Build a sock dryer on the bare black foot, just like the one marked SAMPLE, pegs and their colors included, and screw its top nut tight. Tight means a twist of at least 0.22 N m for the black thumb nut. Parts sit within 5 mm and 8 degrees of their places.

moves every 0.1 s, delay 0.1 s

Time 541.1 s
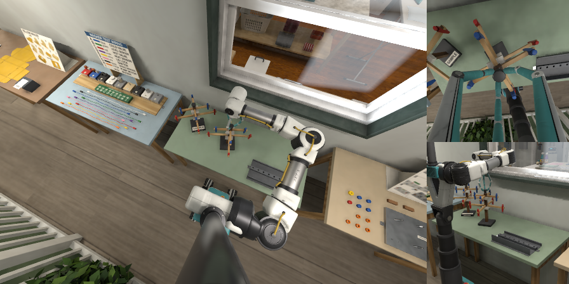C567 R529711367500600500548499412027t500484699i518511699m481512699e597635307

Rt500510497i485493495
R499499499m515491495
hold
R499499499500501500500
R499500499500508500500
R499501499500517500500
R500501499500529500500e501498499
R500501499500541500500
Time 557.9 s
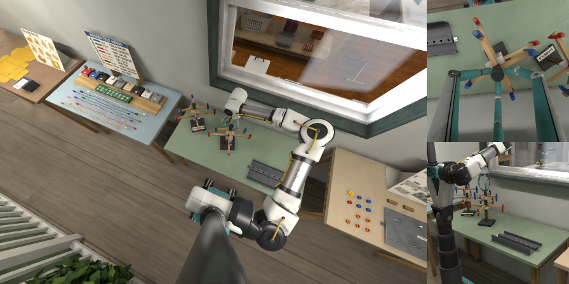C567 R530712367500600500459500591028t500479698i516511699m483510699e590612303

R499499498500577499500
R499499498500577499500e480477496
R498499498500577500500
R498499497500577500500e477476496
R498499498500577500500
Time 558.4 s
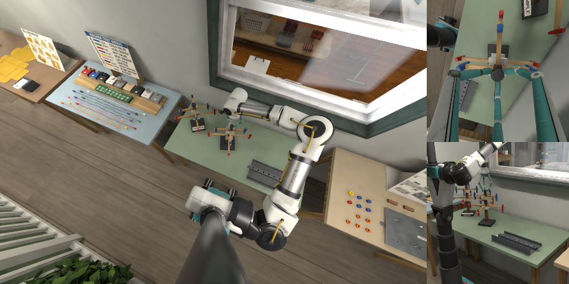C567 R530712367500600500557500582028t500478698i516511699m483510699e584603302

R498499498500577499500e471476496
R498499498500577499500i485492495m512492496
R497499498500577499500e466478495
R497499498500573500500
R498499499500565500500e465482495
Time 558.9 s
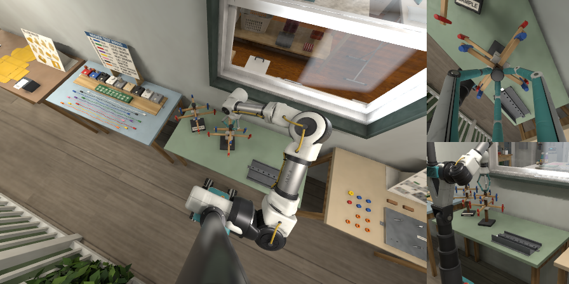C567 R530713367500600499600500494028t500478698i516511699m483510699e573594300

R498499499500548500500
R498499499500529499500i485493495
hold
hold
hold
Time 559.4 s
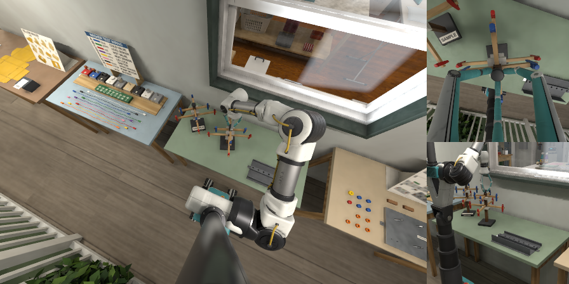C567 R530713367500600499578499437028t500478698i516511699m483510699e563589298

hold
Rt500507499i486494496m511493497
Rt500503499i494497498m505497498
R497499499t500499500i501500500m499500500
R497499500500497500500m499500500
R497499500500484500500t500498500i501501500m499501500
R497499500500467500500t500499500e516509503
